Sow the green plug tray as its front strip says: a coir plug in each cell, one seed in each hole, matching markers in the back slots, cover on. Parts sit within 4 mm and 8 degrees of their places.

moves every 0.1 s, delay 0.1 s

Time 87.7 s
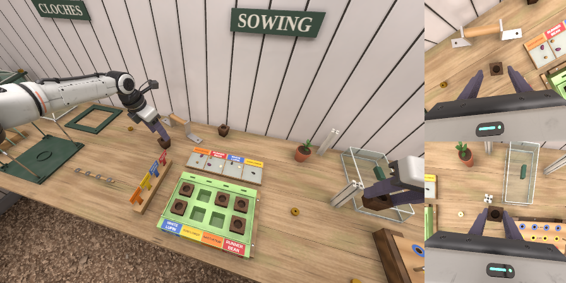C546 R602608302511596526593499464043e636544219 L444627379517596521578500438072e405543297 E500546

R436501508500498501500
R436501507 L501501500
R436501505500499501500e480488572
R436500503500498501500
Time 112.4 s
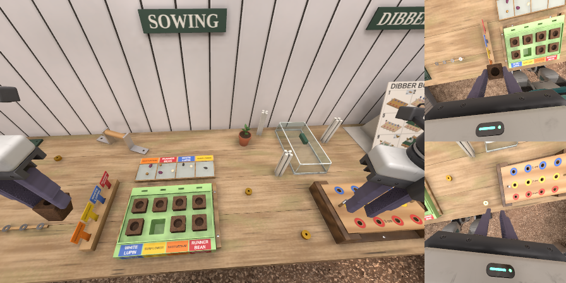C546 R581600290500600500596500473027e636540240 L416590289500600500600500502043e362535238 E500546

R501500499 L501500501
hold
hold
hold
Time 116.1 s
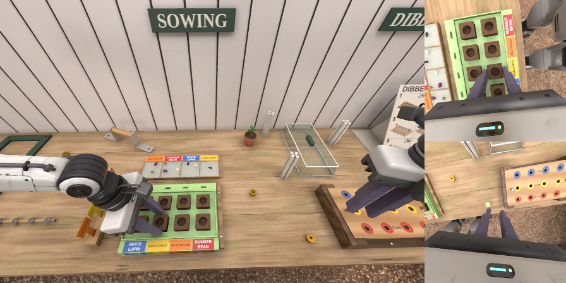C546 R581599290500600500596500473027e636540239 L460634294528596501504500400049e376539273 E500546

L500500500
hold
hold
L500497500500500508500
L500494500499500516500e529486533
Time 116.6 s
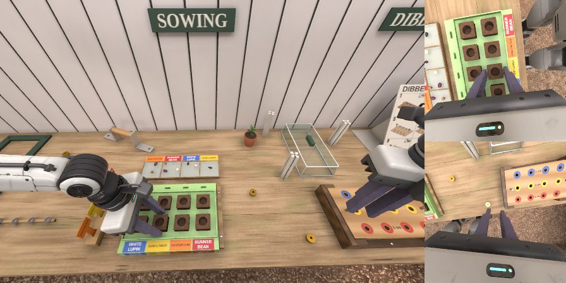C546 R581599290500600500596500473027e636540239 L460634294524597501504500400048e378539275 E500546

L501492501499500519500e540482539
L501492501500500517500
L500495500500500511500
hold
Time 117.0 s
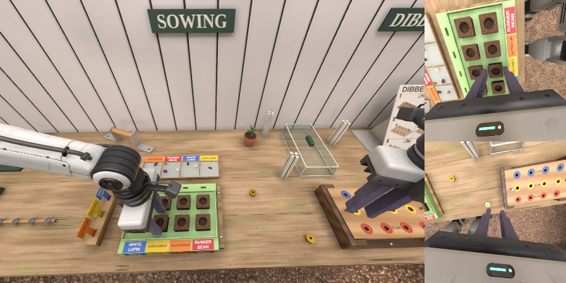C546 R581600290500600500596500473027e635540239 L460631294501600500504500400048e390533287 E500546

hold
hold
L500500500500501500479
hold
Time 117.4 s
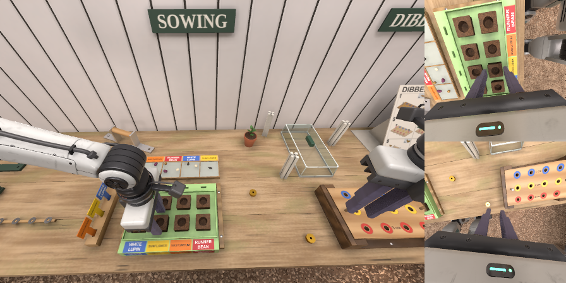C546 R581600290500600500596500473027e636540239 L460631294500600500504500400048e392533289 E500546

hold
hold
hold
hold
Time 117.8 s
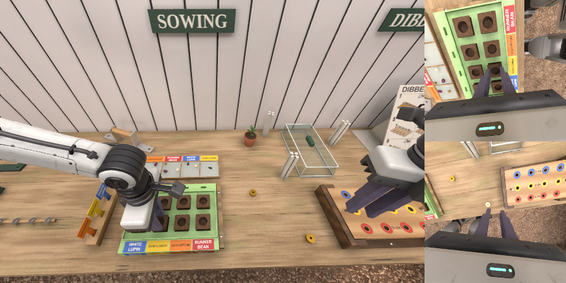C546 R581600290500600500596500473027e636540239 L460631294500600500503500400027e392533289 E500546

L500501500
L500503500
L500507500
L500510500
L500512500
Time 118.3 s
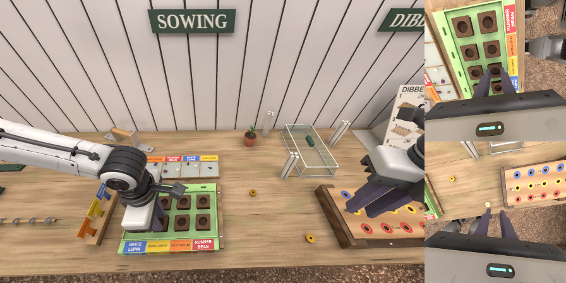C546 R581600290500600500596500473027e636540240 L460633294500600500503500400027e393534290 E500546

L500513500
L499513500
hold
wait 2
L499503502
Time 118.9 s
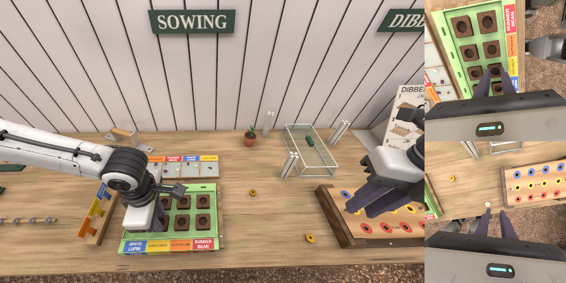C546 R581600290500600500596500473027e636540240 L460633295500600500503500400027e393534290 E500546

L496493508
L488489528
L481489546e490492491
L476495557e493496494
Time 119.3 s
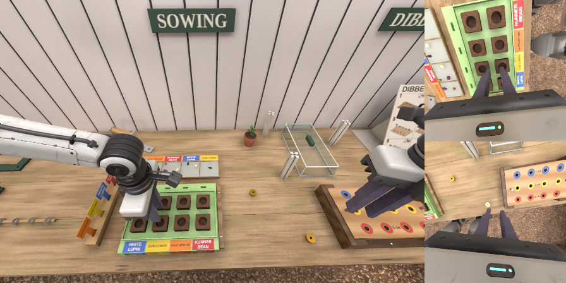C546 R581599290500600500596500473027e636540240 L456629305500600500503500400027e390532287 E500546

L475499560500501500503e497500498
L475500560e503502503
L476501558
L479508551
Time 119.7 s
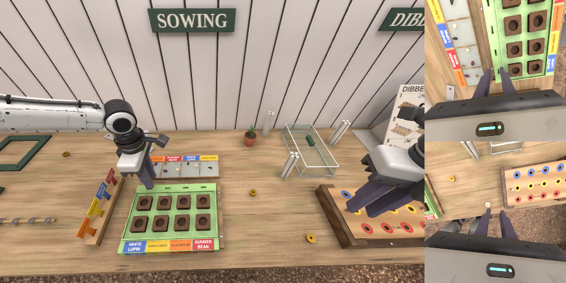C546 R581599290500600500596500473027e636540239 L445629331500600499503499400030e391533288 E500546

L482515541
L490517524
L497516508
hold
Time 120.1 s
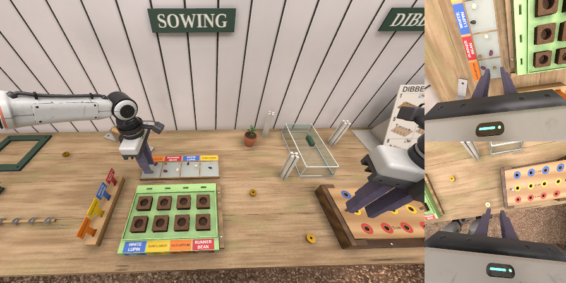C546 R581600290500600500596500473027e636540239 L440636342500600499502499400030e395539291 E500546

L501503500501500500500
L500501500
hold
hold
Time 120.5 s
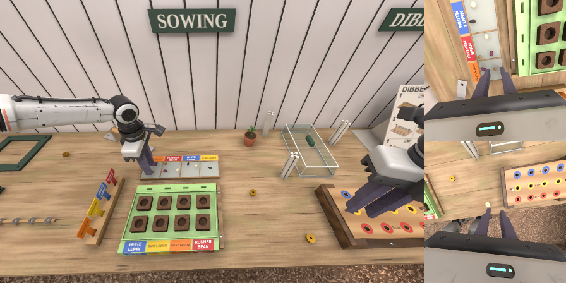C546 R581600290500600500596500473027e636540239 L440637342500600500502500400030e394539291 E500546

hold
L500502500500500500492
L500505501500500500488
L501509501
L501511500
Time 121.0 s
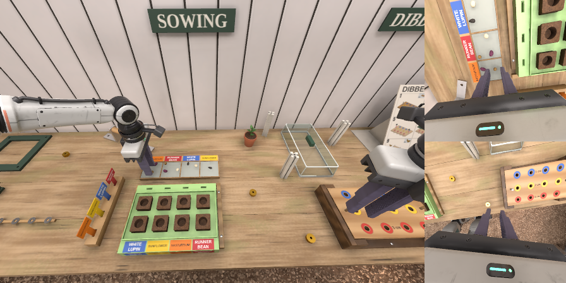C546 R581600290500600500596500473027e636540239 L440638343500600500502500400030e395540291 E500546

L500509500e502502501
L500505501e502499501
L500502501
hold
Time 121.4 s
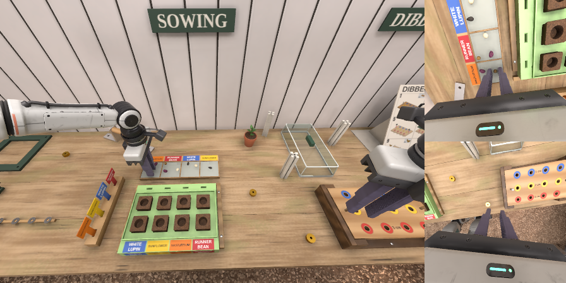C546 R581599290500600500596500473027e636540239 L440641343500600500502500400018e396541292 E500546

hold
L500500499500500500491
hold
L500500500
hold
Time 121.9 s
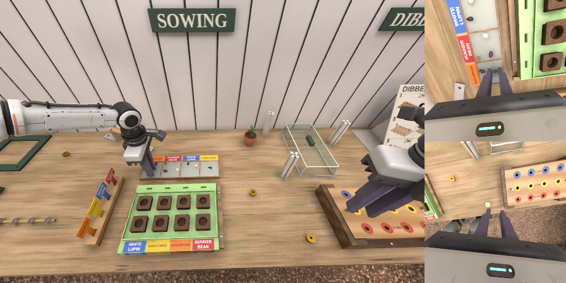C546 R581599290500600500596500473027e636540239 L440641343500600500502500400018e396541292 E500546

hold
L500500500500500500497
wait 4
L500489500
L502477498
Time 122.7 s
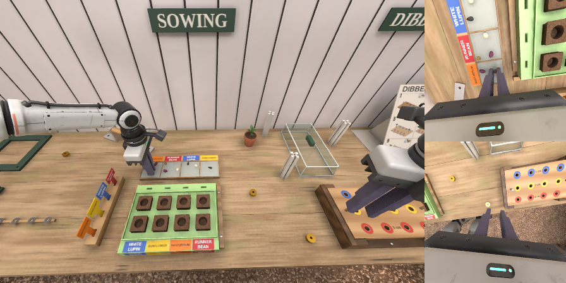C546 R581599290500600500596500473027e636540239 L440640343500600500502500400009e395540291 E500546

L511470486
L521470471
L531480459e497483496
L536494451e503489501
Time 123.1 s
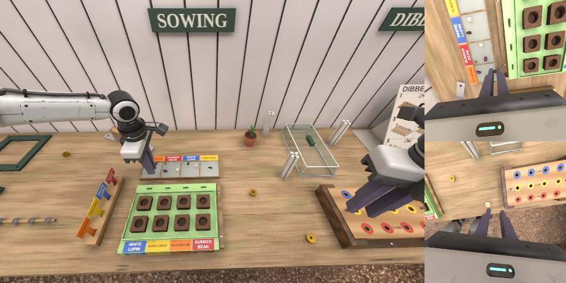C546 R581599290500600500596500473027e636540239 L448628332500600501502501400009e393533289 E500546

L538501448e508494505
L539501448e515495509
L539500448e518495511
L538501449e524498514
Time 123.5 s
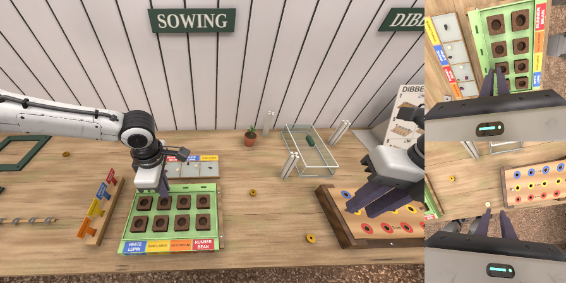C546 R581600290500600500596500473027e636540239 L465628309500600501502501400009e399530293 E500546

L532505457
L524510468
L513510482
L504507494
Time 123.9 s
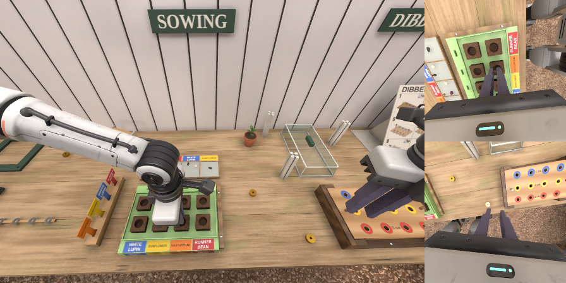C546 R581600290500600500596500473027e636540239 L476632295499600500502500400009e408533298 E500546

L500504500
hold
hold
hold
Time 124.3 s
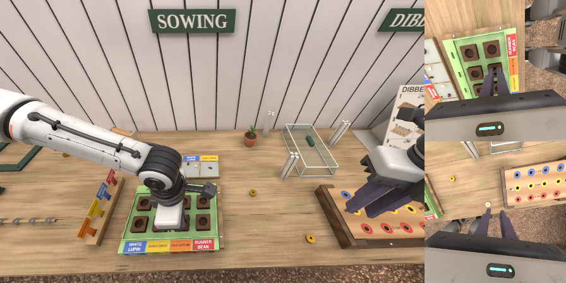C546 R581600290500600500596500473027e636540239 L476633295500600500502500400009e408533298 E500546

hold
L500500500500500500516
hold
hold
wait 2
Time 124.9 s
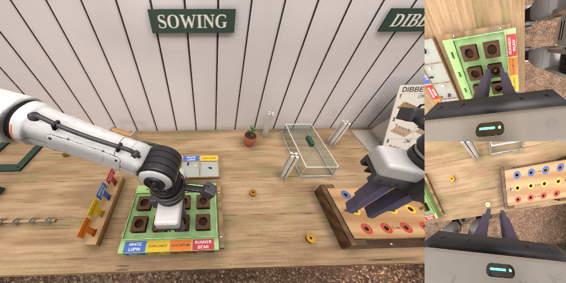C546 R581600290500600500596500473027e636540239 L476633295500600500502500400025e408533298 E500546

hold
L501497502
L502491506
L506489518500503500500
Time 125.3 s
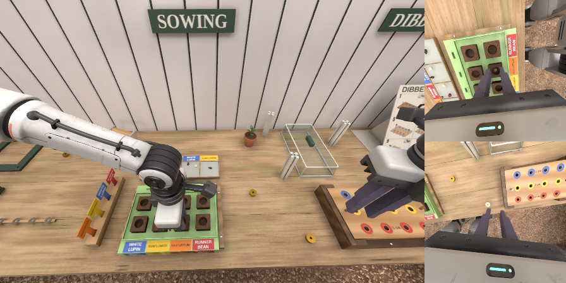C546 R581600290500600500596500473027e636540239 L476631296500600500502500400025e408532298 E500546

L513494535500507500500
L519499547500508500503e518501507
L520500552500509500500e522503508
L520500554500509500500e524507508
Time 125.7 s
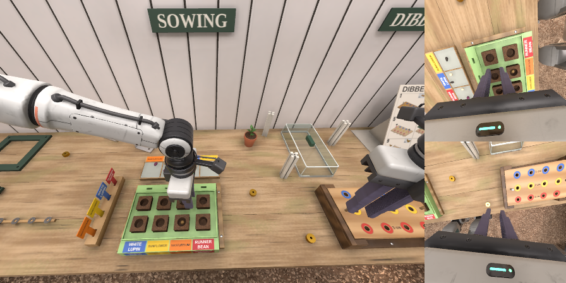C546 R581599290500600500596500473027e636540239 L483629314500600499491499400025e415532300 E500546

L520500553501509500500e527510508
L520501553501510500500e530512507
L520500554501510499500e533513506
L518506547501508499500
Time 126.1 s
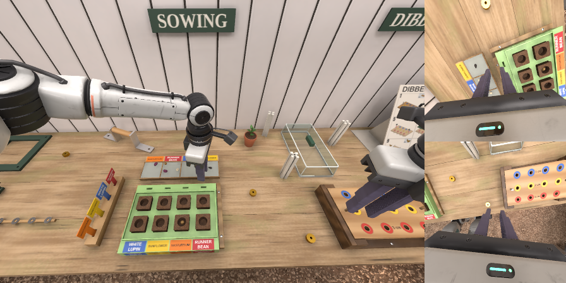C546 R581600290500600500596500473027e636540239 L492629338500600499477499403028e429538304 E500546

L514514536501506500500
L508519523502504500500
L503516510
L500510503
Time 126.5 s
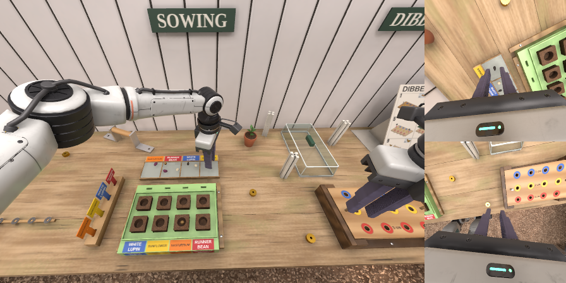C546 R581600290500600500596500473027e635540239 L496635348500600499471499404028e439544304 E500546

L500505501
L500502500
hold
hold
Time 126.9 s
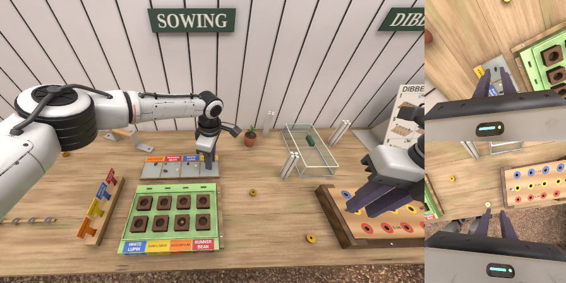C546 R581599290500600500596500473027e636540239 L496636348500600500471500404028e439546304 E500546

hold
L500503500500500500493
L500506500500499500487
L499510500
L499511500
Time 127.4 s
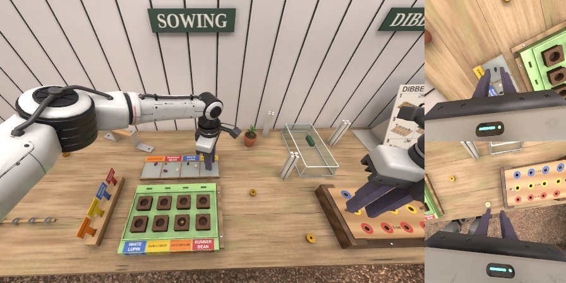C546 R581599290500600500596500473027e636540239 L496638348500600500471500404020e439547304 E500546

L500510500
L501506500
L501503500
hold
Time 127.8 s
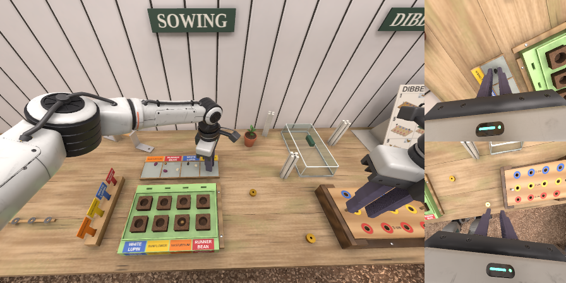C546 R581599290500600500596500473027e636540239 L496642348500600500472500404015e440549304 E500546

hold
L500500500500500500492
hold
hold
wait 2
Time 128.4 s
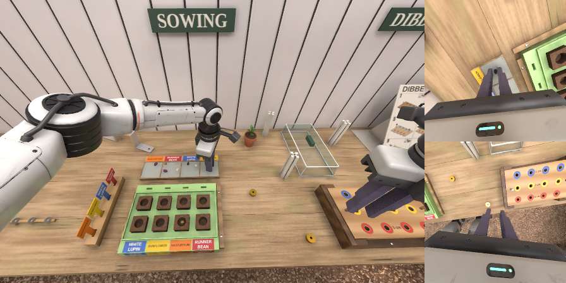C546 R581599290500600500596500473027e636540239 L496642348500600500472500404008e440550304 E500546

hold
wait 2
L500491500
L499480498500499500500e496486502
L493470490500498500500e484476502
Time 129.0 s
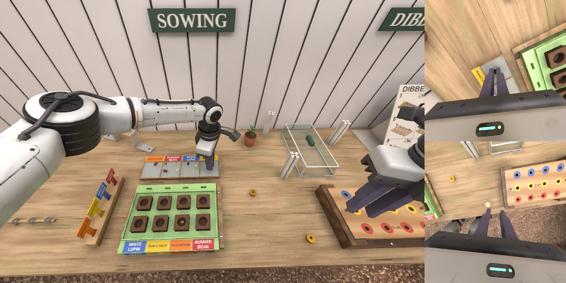C546 R581600290500600500596500473027e636540239 L496639348500600500472500404008e440549304 E500546

L485468478499496500500e472472500
L476479466499494500500
L471492456500493500500
L468500451499492500500
